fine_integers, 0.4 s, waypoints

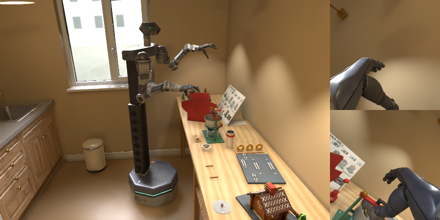R 481 -119 335, 64 13 -76, 69 32 64, 70, tips 15 4 124, 24 89 125, 6 89 125, -10 41 66, -21 39 60. L 520 422 598, 73 22 -65, -62 -19 -76, 96, tips 15 12 123, 21 -106 124, 4 -106 125, -13 -107 122, -28 -104 102. Base. Camera 906 -1926 942, -33 87 -37, 94 34 -4
48053,-11854,33486,14352,21231,6840,7029,1493,403,12412,2370,8927,12539,620,8937,12488,-973,4070,6639,-2134,3892,5977,52003,42156,59773,-18975,14065,-6521,9600,1502,1198,12309,2111,-10567,12423,399,-10621,12530,-1256,-10690,12154,-2816,-10437,10222,0,0,0

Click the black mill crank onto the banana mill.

48885,-12291,33405,13890,20556,7515,6979,1498,412,12415,2335,8902,12518,626,8949,12471,-975,4073,6651,-2111,3894,5982,52003,41968,59842,-18955,14069,-6506,9600,1499,1195,12310,2111,-10563,12425,399,-10616,12531,-1257,-10692,12153,-2816,-10435,10224,-2,-7,-2
